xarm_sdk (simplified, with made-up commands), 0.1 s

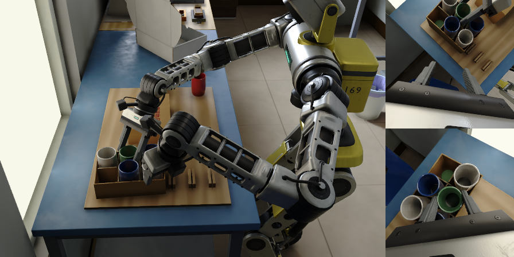R 564 197 92, 32 46 -83, 82 -57 0, 56. L 445 372 181, 26 -33 -91, -78 -62 0, 66. Base. Camera 335 1071 860, 4 -79 -61, -100 -6 1
right.set_servo_cartesian([563.9, 197.4, 92.0, -179.9, -34.2, 55.0])
right.set_gripper_position(433)
left.set_servo_cartesian([444.9, 371.7, 180.8, -180.0, -24.8, -51.4])
left.set_gripper_position(509)
base.move(0.0, 0.0, 0.0)

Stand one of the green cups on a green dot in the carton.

right.set_servo_cartesian([564.0, 197.3, 88.6, -179.9, -34.1, 55.0])
right.set_gripper_position(549)
left.set_servo_cartesian([445.5, 367.2, 180.3, -180.0, -24.8, -51.4])
left.set_gripper_position(594)
base.move(-0.1, 0.0, 0.0)
